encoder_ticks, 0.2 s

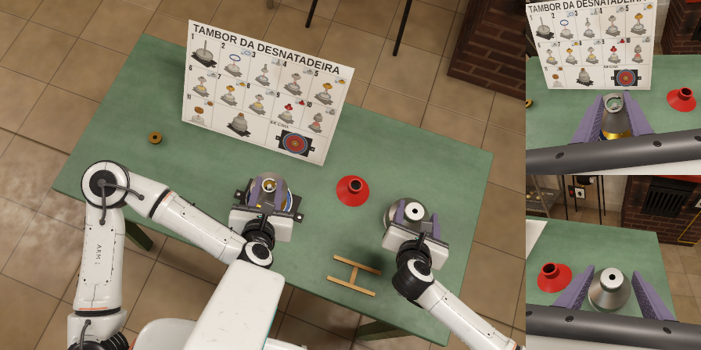R joints 113 77 -117 135 -140 69 82, 507 -338 126, 75 -15 -64, -20 -98 0, 70. L joints 106 13 -96 124 -128 101 112, 480 18 184, 81 5 -58, 6 -100 0, 36. Torso joints 328. Camera 118 -45 1210, 35 7 -93, 21 -98 0
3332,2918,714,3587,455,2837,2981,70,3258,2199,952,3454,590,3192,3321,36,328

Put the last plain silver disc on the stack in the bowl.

3332,2920,714,3588,455,2836,2980,70,3233,2192,923,3456,556,3188,3339,26,328
